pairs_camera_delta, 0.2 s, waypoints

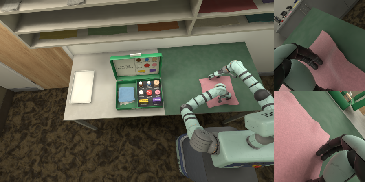R 688 -115 1295, 6 39 92, -100 6 3, 50, tips 9 8 104, 18 71 105, 3 71 104. L 726 63 1216, 9 39 92, -100 7 7, 50, tips 9 -8 104, 18 -70 105, 3 -71 105. Base. Camera 1209, -7 -39 -92

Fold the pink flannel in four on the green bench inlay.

R: position x=+0 y=-1 z=-7 rotation rx=+0.0 ry=-0.5 rz=+0.4 grip=+1 thumb thumb_x=+2 thumb_y=+0 thumb_z=+0 index index_x=+0 index_y=+0 index_z=+0 middle middle_x=+1 middle_y=+0 middle_z=+1 | L: position x=+0 y=+0 z=-8 rotation rx=+0.1 ry=+0.6 rz=-0.3 thumb thumb_x=+2 thumb_y=+0 thumb_z=+0 index index_x=+0 index_y=+0 index_z=+1 middle middle_x=+1 middle_y=+1 middle_z=+0 | base forward=+0 left=-1 turn_left=+0.0
